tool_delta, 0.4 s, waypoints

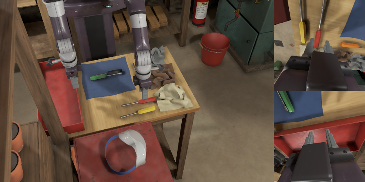R -322 963 949, 0 100 1, 25 1 -97, 43. L 4 1010 913, 0 100 1, -25 -1 97, 38. Base. Camera 1874, -2 74 68, 100 3 0

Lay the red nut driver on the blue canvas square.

R500500500500500500500 L498496501501500500503 B500500500
